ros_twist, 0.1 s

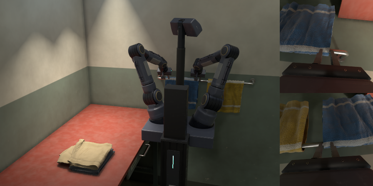R 485 -68 1166, 70 6 -71, -4 100 4, 25. L 484 186 1166, 70 -5 -72, 3 100 -4, 25. Base. Camera -1693 -241 1768, 91 28 -32, 29 -96 -2

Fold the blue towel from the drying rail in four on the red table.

right_twist: {linear: {x: -0.009, y: 0.011, z: 0.000}, angular: {x: 0.00, y: 0.00, z: 0.00}}
right_gripper: {position: 0.019}
left_twist: {linear: {x: 0.001, y: -0.012, z: -0.002}, angular: {x: 0.00, y: 0.00, z: 0.00}}
left_gripper: {position: 0.020}
cmd_vel: {linear: {x: 0.000, y: 0.000}, angular: {z: 0.00}}
